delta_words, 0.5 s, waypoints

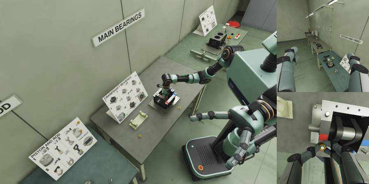R 159 1145 884, 0 100 1, 50 -1 87, 8, tips 0 -16 144, 12 9 146, -12 9 147. L 172 436 187, -90 17 -40, -40 6 92, 126, tips 0 75 145, 12 -74 147, -12 -74 147. Base. Camera 1315, -5 77 64, 100 7 0

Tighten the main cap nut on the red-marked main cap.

R right 0 cw 2 open 4t500498500i500503500m500503500 L right 0 tipaway 0 B500500500
